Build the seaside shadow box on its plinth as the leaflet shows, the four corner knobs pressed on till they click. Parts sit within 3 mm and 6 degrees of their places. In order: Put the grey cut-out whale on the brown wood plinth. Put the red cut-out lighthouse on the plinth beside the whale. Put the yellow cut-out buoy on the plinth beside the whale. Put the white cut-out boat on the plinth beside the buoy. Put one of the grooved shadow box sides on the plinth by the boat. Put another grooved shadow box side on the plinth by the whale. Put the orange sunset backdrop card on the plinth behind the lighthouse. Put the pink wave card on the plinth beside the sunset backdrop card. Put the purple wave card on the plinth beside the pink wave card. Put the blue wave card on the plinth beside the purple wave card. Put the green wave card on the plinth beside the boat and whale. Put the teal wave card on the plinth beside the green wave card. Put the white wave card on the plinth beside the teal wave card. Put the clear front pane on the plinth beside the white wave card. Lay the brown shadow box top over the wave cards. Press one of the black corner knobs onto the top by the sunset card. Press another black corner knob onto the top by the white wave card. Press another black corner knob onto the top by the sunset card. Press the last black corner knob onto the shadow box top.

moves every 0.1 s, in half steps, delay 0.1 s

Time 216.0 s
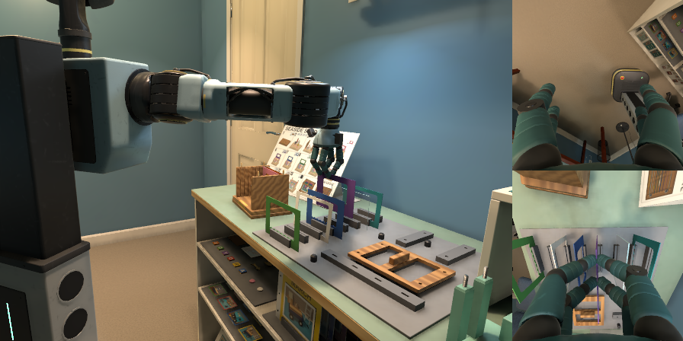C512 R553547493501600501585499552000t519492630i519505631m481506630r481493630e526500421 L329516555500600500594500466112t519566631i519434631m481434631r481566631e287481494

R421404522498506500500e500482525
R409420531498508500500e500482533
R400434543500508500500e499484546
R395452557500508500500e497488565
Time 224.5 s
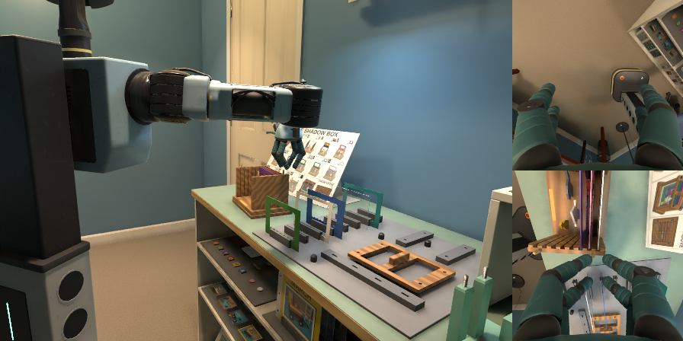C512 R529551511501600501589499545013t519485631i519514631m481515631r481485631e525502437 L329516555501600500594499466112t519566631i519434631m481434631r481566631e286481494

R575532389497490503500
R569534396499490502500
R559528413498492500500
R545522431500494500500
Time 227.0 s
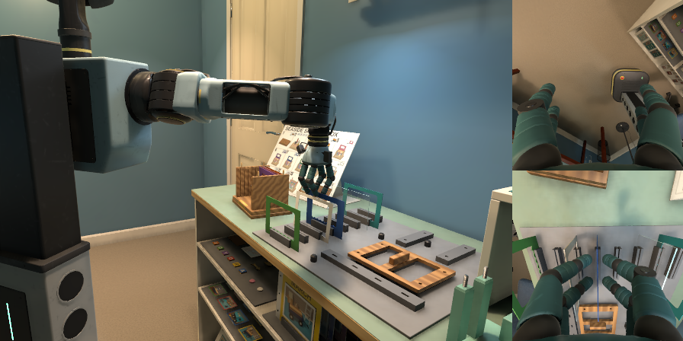C512 R546565486500600500585500553013t519485631i519514631m481515631r481485631e525501413 L329516555500600500594500466112t519566631i519434631m481434631r481566631e286481494

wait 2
Rt500505500i500495500m500495500r500504500
hold
Rt500505500i500495500m500495500
Rt500505500i500495500m500495500r500504501
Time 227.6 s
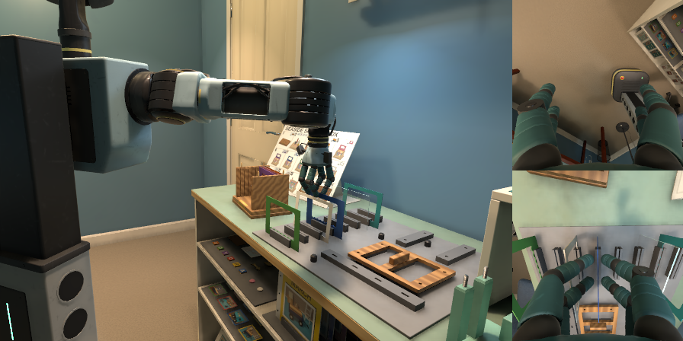C512 R546565486500600500585500553007t519489631i519511631m481512631r481488631e525501413 L329516555500600500594500466112t519566631i519434631m481434631r481566631e286481494

Rt500505500i500495500m500495500r500504501
Rt500505500i500495500m500495500r500504500
Rt500500499i500500499m500498500r500505500
Rt500504498i500495498m500495498r500505498
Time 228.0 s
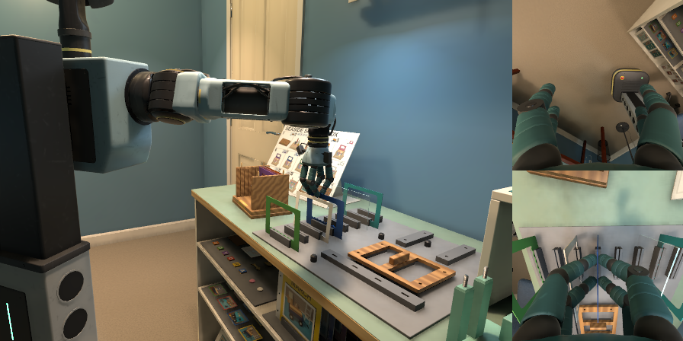C512 R546565486500600500585500553000t519492631i519508631m481507632r481492632e525501413 L329516555500600500594500466112t519566631i519434631m481434631r481566631e286481494

Rt500507496i500490495m500490495r500509496
Rt500510496i500486494m500487493r500512494
Rt500509496r500511494
hold
R498496499
R498494499
R498482500
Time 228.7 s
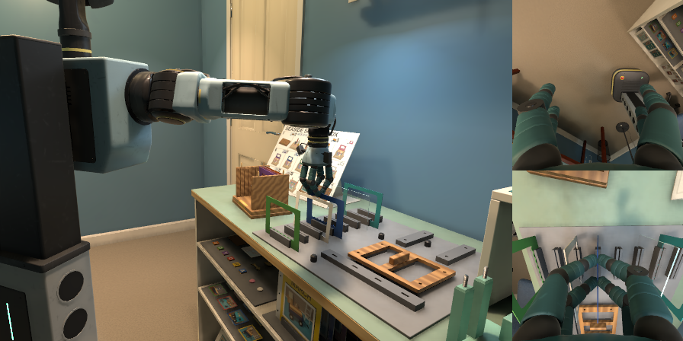C512 R546565486500600500585500553000t519494631i519506631m481506631r481493631e525501413 L329516555500600500594500466112t519566631i519434631m481434631r481566631e286481494

R498464500
R493440504
R484416510500502500500
R472400519
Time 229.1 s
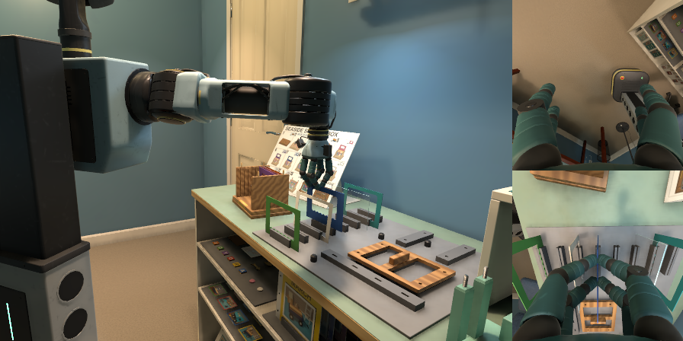C512 R545556487500600500585500552000t519494631i519506631m481506631r481493631e525500412 L329516555500600500594500466112t519566631i519434631m481434631r481566631e286481494

R456394531500504500500
R443396545500506500500
R430402559498506500500
R422414569498506500500e506490583 Le500500500
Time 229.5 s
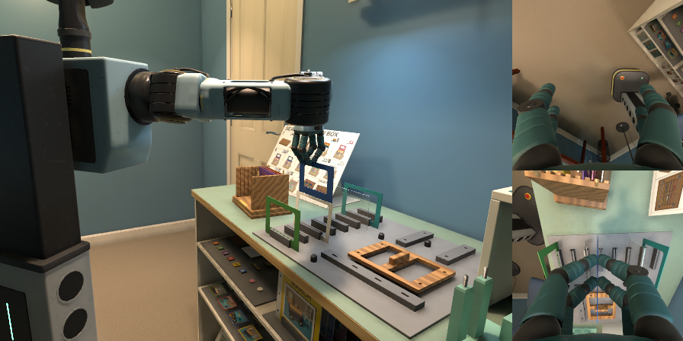C512 R537538494501600500587499550000t519494631i519506631m481506631r481493631e526499419 L329516555500600500594500466112t519566631i519434631m481434631r481566631e287481494

R416428578500508500500e500486593
R415444589500508500500
R415462597500508500500
R418478603500508500500
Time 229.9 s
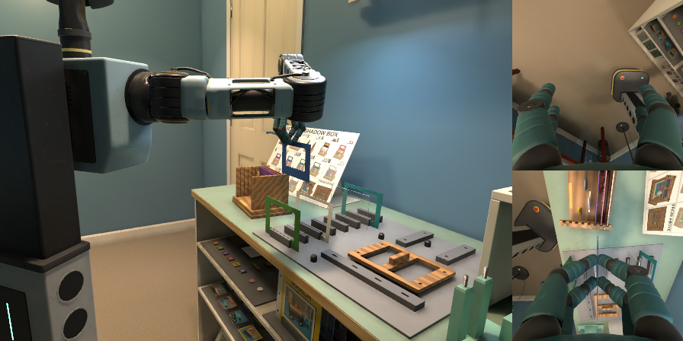C512 R524528506501600500588500547000t519494631i519506631m481506631r481493631e526497431 L329516555500600500594500466112t519566631i519434631m481434631r481566631e287481494

R422490610502510500500
R429498610502510500500
R434502609502508500500
R447502595502506500500
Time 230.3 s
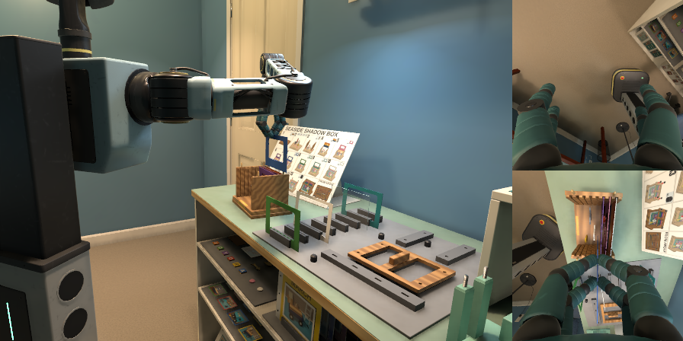C512 R511527525500600499591500542000t519494631i519506631m481506631r481493631e521496451 L329516555500600500594500466112t519566631i519434631m481434631r481566631e286481494

R459502576504506499500e459486568
R476500551e469488549
R487500530
hold
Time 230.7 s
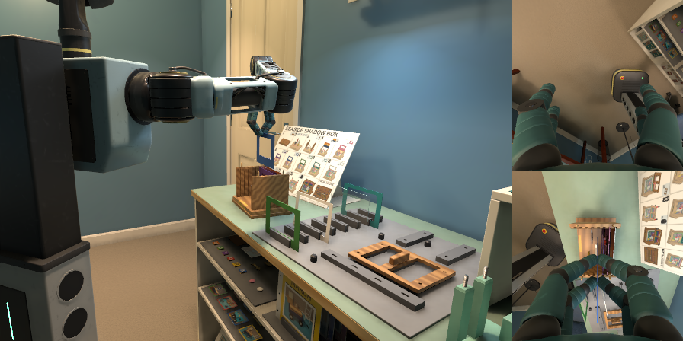C512 R504527539501600499592500539000t519494631i519506631m481506631r481493631e513494466 L329516555500600500594500466112t519566631i519434631m481434631r481566631e286482494

hold
R502500500
hold
Ri500487493r500510495
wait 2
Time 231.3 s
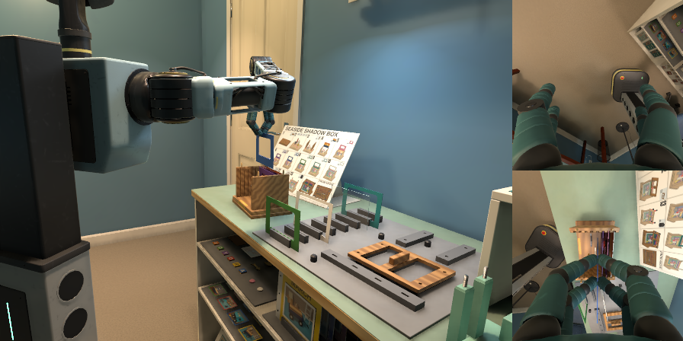C512 R504527540501600500592499539000t519494631i519506631m481506630r481493631e513494466 L329516555500600500594500466112t519566631i519434631m481434631r481566631e286482494

hold
hold
R501500496
R503500495
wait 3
R498502500498500500500
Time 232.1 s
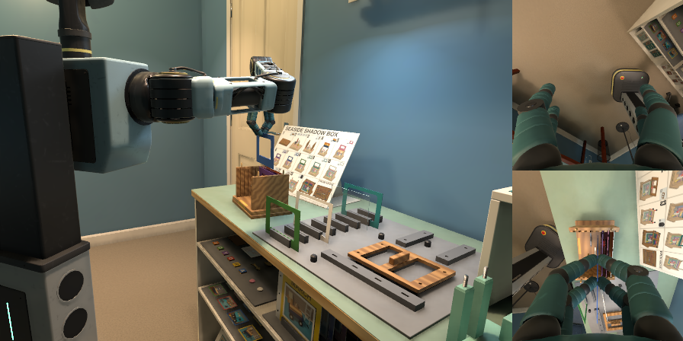C512 R505527539501600500592499539000t519494631i519506631m481506630r481493631e513494466 L329516555500600500594500466112t519566631i519434631m481434631r481566631e286482494

R497508503496500499500
R496516509494500500500
R495524512493498498500
R497524511494498500500
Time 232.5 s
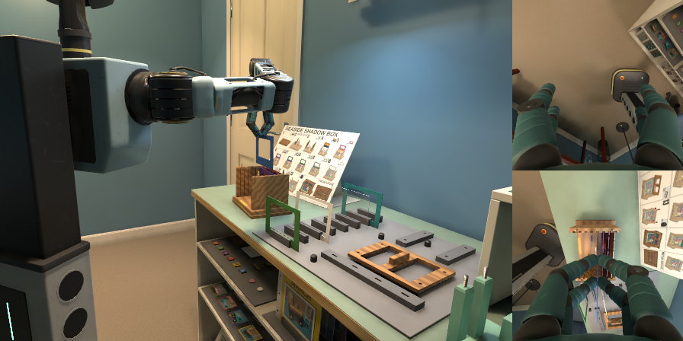C512 R504529540501600497592500539000t519494631i519506631m481506630r481493631e512494468 L329516555500600500594500466112t519566631i519434631m481434631r481566631e286482494

R496522509496498499500
R498516507498500499500
R497514505
R498512500502500500500
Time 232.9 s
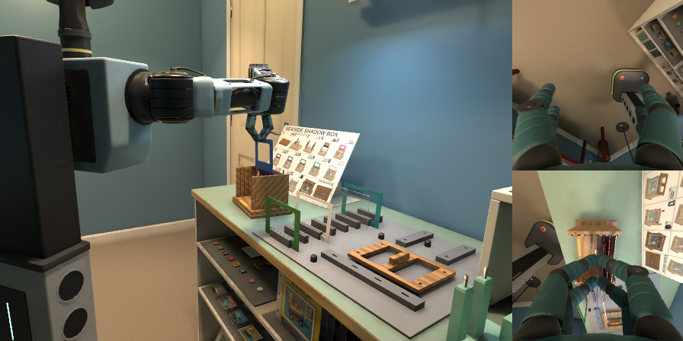C512 R503533543502600495592500539000t519494631i519506631m481506630r481493631e509496471 L329516555500600500594500466112t519566631i519434631m481434631r481566631e286482494

R501514496502500501500
R502512491505500503500
R503512489507500502500
R503508489507500502500
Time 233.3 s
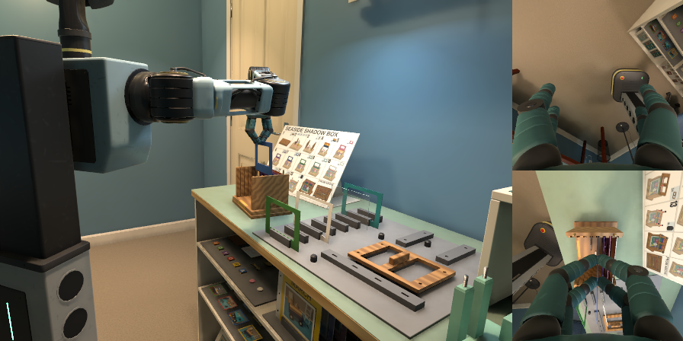C512 R503535542501600496592500539000t519494631i519506631m481506630r481493631e510497470 L329516555501600500594500466112t519566631i519434631m481434631r481566631e286482494

R504506491505500503500
hold
hold
hold
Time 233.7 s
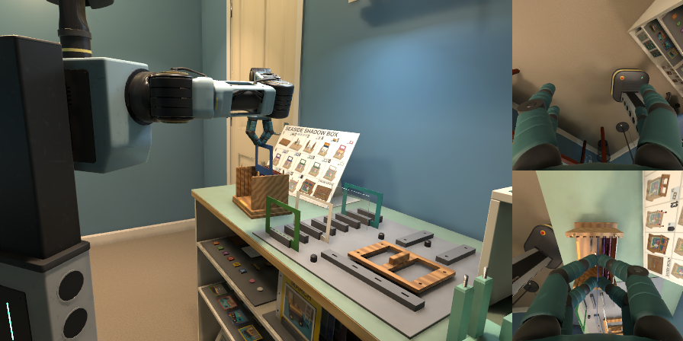C512 R504536542500600499592501540000t519494631i519506631m481506630r481493631e512498468 L329516555500600500594500466112t519566631i519434631m481434631r481566631e286482494

R501504496
R501514496
R502532493502500501500
R502550493
R502568493
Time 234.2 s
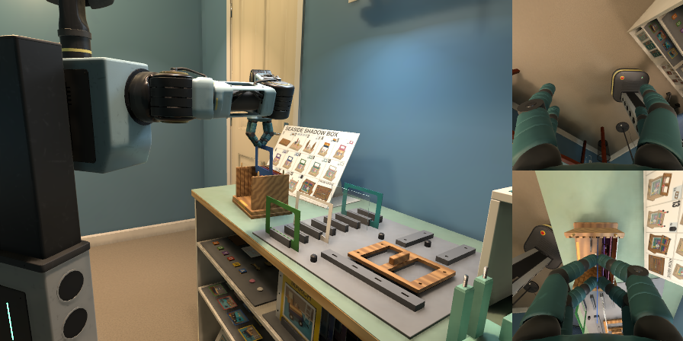C512 R504540541500600499592501539000t519494631i519506631m481506630r481493631e513500466 L329516555501600500594500466112t519566631i519434631m481434631r481566631e286482494

R501576496
R501574496502500500500e503526495
R500562498e501520496
R499544496e501514496
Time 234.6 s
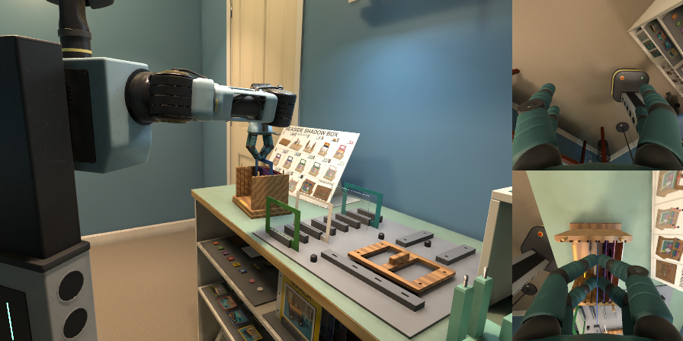C512 R504552541499600500592501539000t519494631i519506631m481506630r481493631e514505465 L329516555501600500594500466112t519566631i519434631m481434631r481566631e286482494

R500526498e500508498
R501514496
hold
hold
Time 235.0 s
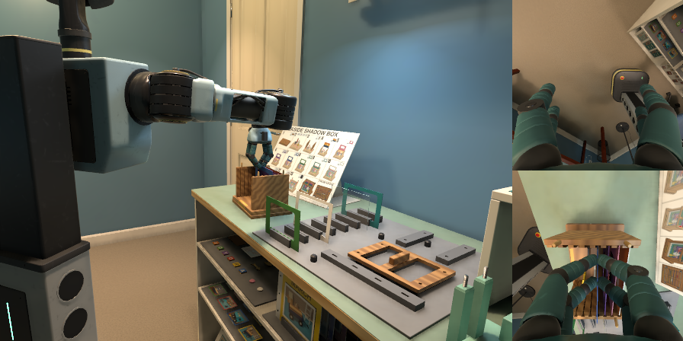C512 R504557541500600500592500539000t519494631i519506631m481506630r481493631e514506464 L329516555500600500594500466112t519566631i519434631m481434631r481566631e286482494

hold
R500498498t500506497i500490495m500492496r500507497
Rt500502499i500496499m500497499r500503499
Rt500499500i500501500m500501500r500499500
Rt500497500i500503500m500503500r500497500
Rt500495500i500505500m500505500r500495500
Rt500492500i500507500m500508500r500493500
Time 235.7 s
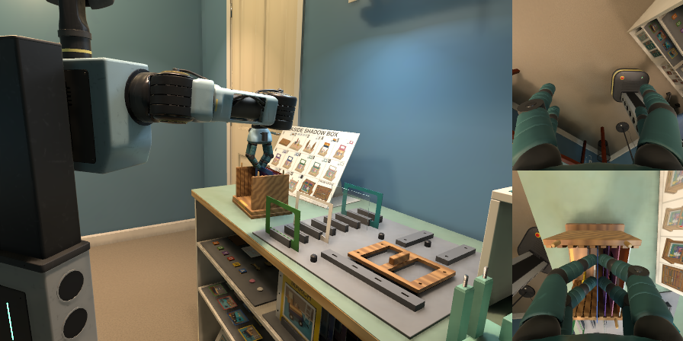C512 R504557541500600500592500539001t519491631i519509631m481508631r481491631e514506465 L329516555500600500594500466112t519566631i519434631m481434631r481566631e286482494

Rt500494500m500506500r500495500
Rt500497500
hold
hold
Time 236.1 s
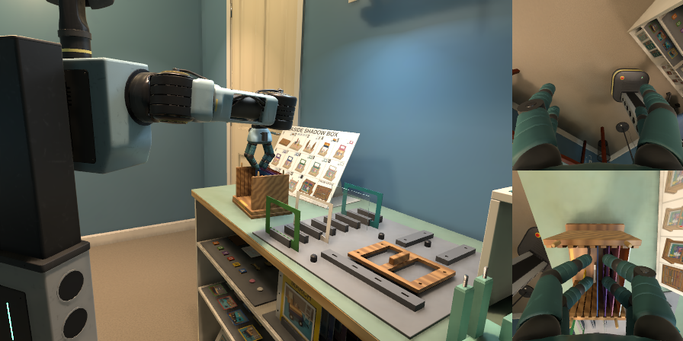C512 R504557541500600500592500539013t519485631i519514631m481515631r481485631e514506465 L329516555500600500594500466112t519566631i519434631m481434631r481566631e286482494

R503498495t500499500m500501500r500499500
R503496489i500501500
R510490475
R516486457500498500500i500501500
R524480432500496500500
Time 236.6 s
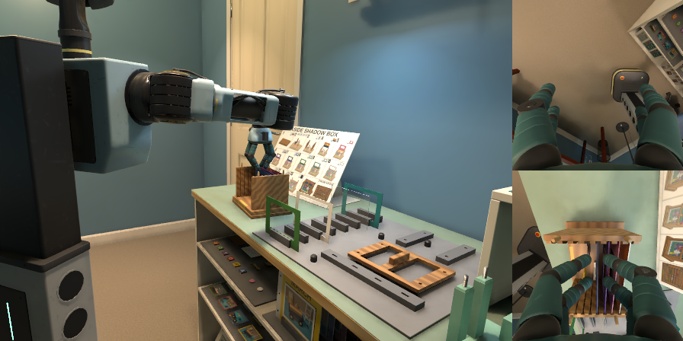C512 R505556538500600501592500540015t519484631i519515631m481515631r481484631e516506461 L329516555501600500594500466112t519566631i519434631m481434631r481566631e286482494

R531478408500494500500
R536480388498494500500
R537484373498494500500
R533490366498492500500
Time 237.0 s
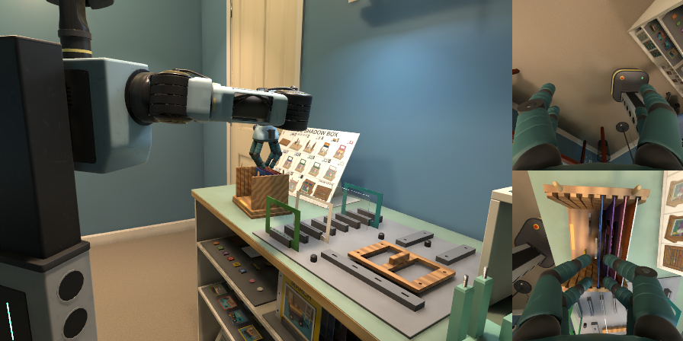C512 R511552521500600501590499543016t519484631i519516631m481515631r481484631e523505445 L329516555501600500594499466112t519566631i519434631m481434631r481566631e286482494

R528496363498492500500
R522504363496492501500
R517512360496492501500
R511518361497492503500
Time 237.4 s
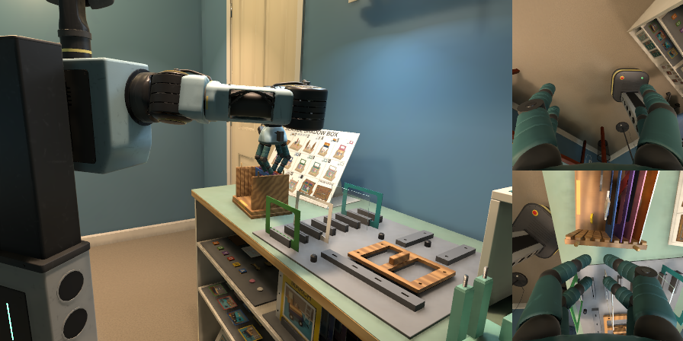C512 R515553498501600501588499547016t519484631i519516631m481515631r481484631e526502422 L329516555501600500594499466112t519566631i519434631m481434631r481566631e287481494

R505522363499492502500
R501522370499494502500
R497520379498494500500
R494518401496494501500e461476409
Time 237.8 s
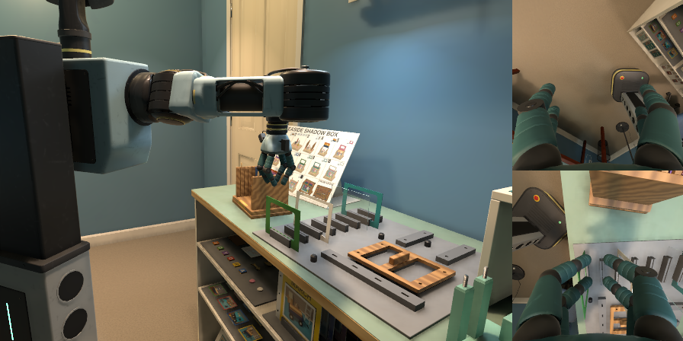C512 R516557476500600501586499551016t519484631i519516631m481515631r481484631e521496399 L329516555501600500594500466112t519566631i519434631m481434631r481566631e287481494

R494514425
R495508454
R498506474
hold
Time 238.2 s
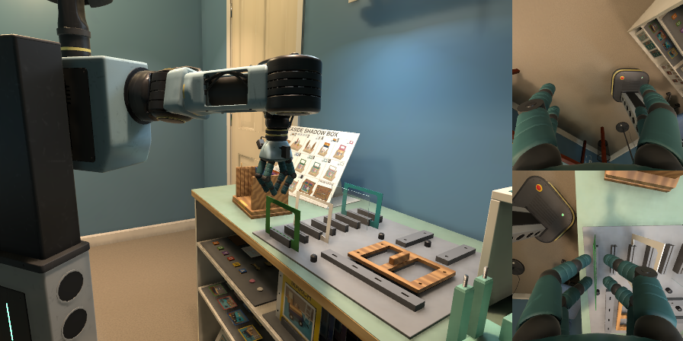C512 R515558466500600500585500553016t519484631i519516631m481515631r481484631e516494391 L329516555500600500594500466112t519566631i519434631m481434631r481566631e287481494

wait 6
R498498499
hold
hold
hold
R500506498
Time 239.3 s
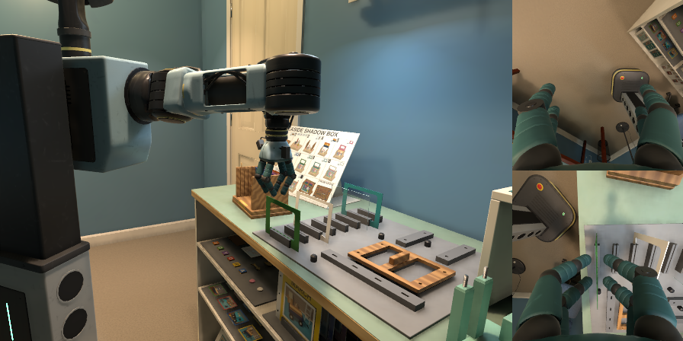C512 R514558465500600500585500553016t519484631i519516631m481515631r481484631e516493390 L329516555500600500594500466112t519566631i519434631m481434631r481566631e286481494

R497514497
R495524495502498500500
R495530495
R497528497
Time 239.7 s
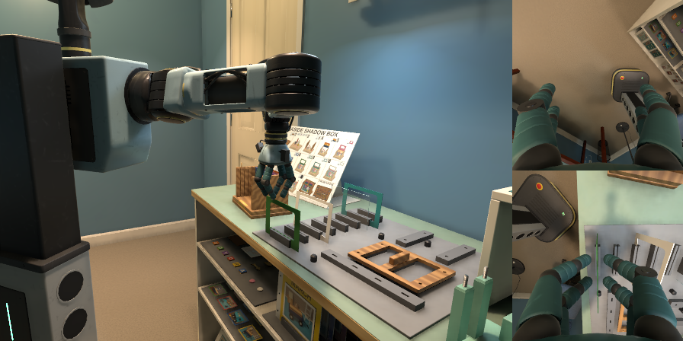C512 R514562465500600500585500553016t519484631i519516631m481515631r481484631e516493390 L329516555500600500594500466112t519566631i519434631m481434631r481566631e286481494

R497522497
R500512498
hold
hold
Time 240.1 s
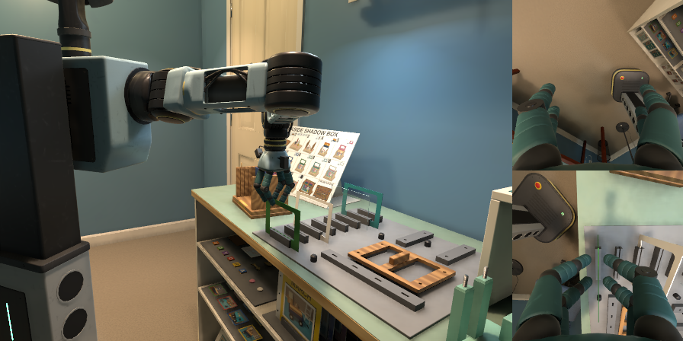C512 R514565465500600500585500553016t519484631i519516631m481515631r481484631e516493390 L329516555500600500594500466112t519566631i519434631m481434631r481566631e286481494

hold
Rt500505500i500495500m500496500r500505500
hold
Rt500505500i500495500m500496500
Rt500505500i500495500m500496500r500505500
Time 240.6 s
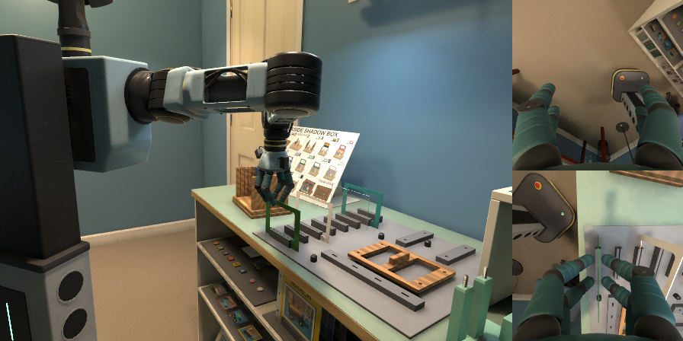C512 R514565465500600500585500553008t519488631i519512631m481512631r481488631e516493390 L329516555500600500594500466112t519566631i519434631m481434631r481566631e286481494

Rt500505500i500495500m500496500r500505500
Rt500505500i500495500m500496500r500505500
Rt500504500i500495500m500496500r500505500
Rt500500499i500500499m500495500
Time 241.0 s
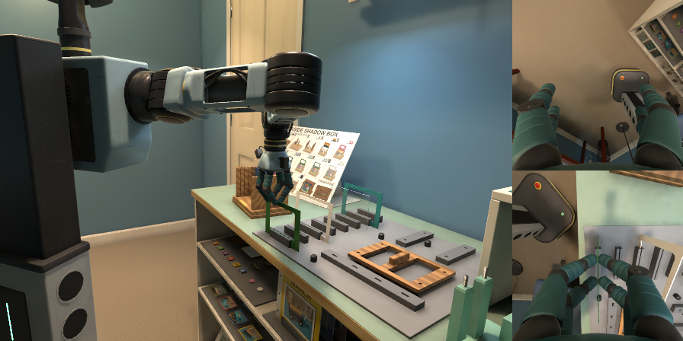C512 R514565465500600500585500553000t519493632i519508632m481508631r481493632e516493390 L329516555500600500594500466112t519566631i519434631m481434631r481566631e286481494

Rt500503498i500495497m500496498r500504498
Rt500506497i500490495m500492496r500508496
Rt500509496i500485493m500488493r500513493
Ri500486494m500488494
R500498498i500487494
R500494498
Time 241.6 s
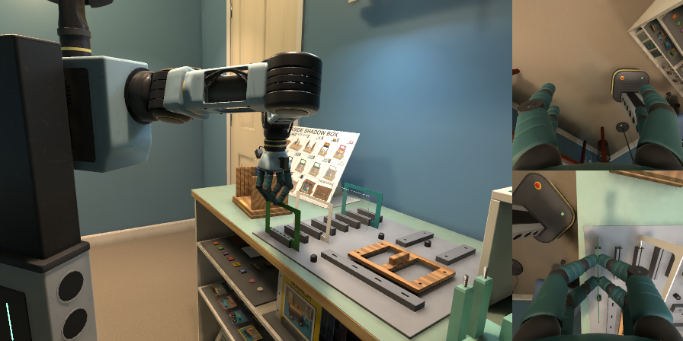C512 R514565465500600500585500553000t519494630i519507631m481507630r481494631e516493390 L329516555500600500594500466112t519566631i519434631m481434631r481566631e286481494

R500488498
R498472500
R499452504
R500428516500502500500
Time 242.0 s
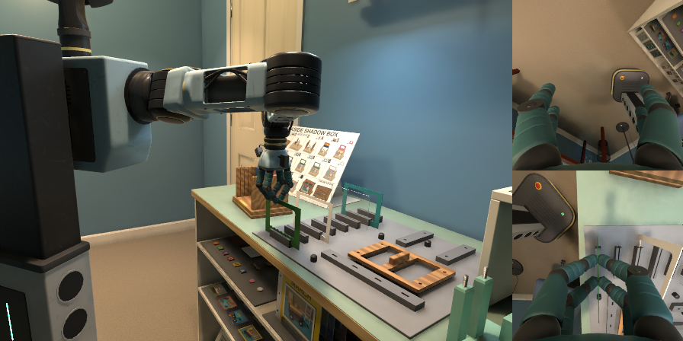C512 R514562465500600500585500553000t519494630i519507631m481507630r481494631e516493390 L329516555500600500594500466112t519566631i519434631m481434631r481566631e286481494

R503410530
R503404555500504500500
R503406578500506500500
R500412599500506500500
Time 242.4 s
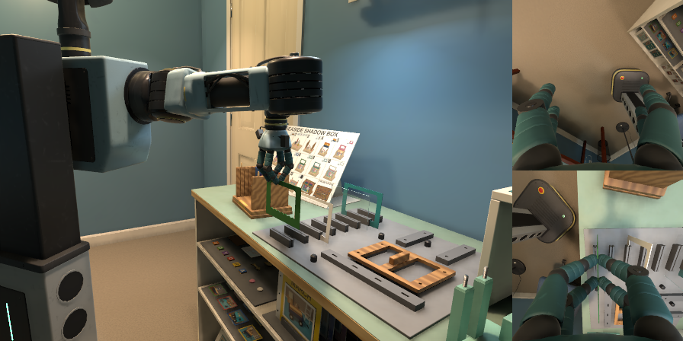C512 R514549470500600501585500552000t519494630i519507631m481507630r481494631e518494393 L329516555500600500594500466112t519566631i519434631m481434631r481566631e287481494

R497420612500508500500
R493426619500508500500
R488434625500508500500
R482446626501508498500
